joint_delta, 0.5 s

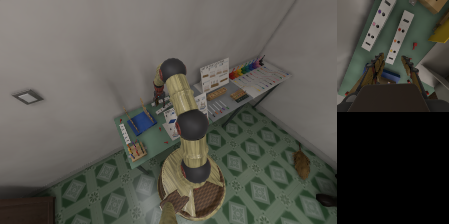R joints 17 31 30 79 1 39 42, 636 -182 109, 0 1 -100, -87 -50 -1, 56. Torso joints 249. Camera 39 147 970, 46 -33 -82, -58 -82 0

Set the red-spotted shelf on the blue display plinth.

R540560498453496487688500
